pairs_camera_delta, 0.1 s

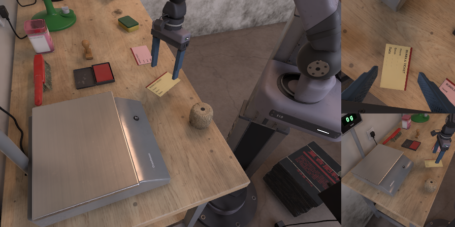R -23 -165 832, -16 70 69, -77 -53 36, 92. Camera 612, 6 -62 -78

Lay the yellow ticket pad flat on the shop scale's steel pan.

position x=-5 y=+28 z=+19
